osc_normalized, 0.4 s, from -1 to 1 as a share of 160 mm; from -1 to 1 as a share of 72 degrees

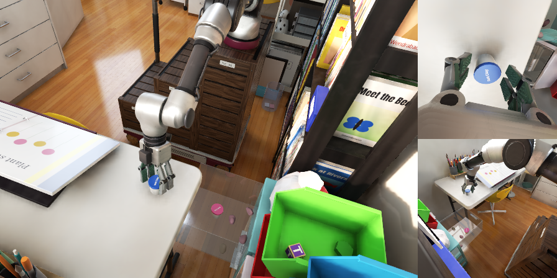R 223 -907 760, 12 -26 -96, 92 -32 20, 72. Camera 473 -1341 1492, -16 67 -73, 94 33 9

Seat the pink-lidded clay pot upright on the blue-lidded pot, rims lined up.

[0.203, 0.229, 0.268, 0.018, -0.057, -0.126, -0.29]
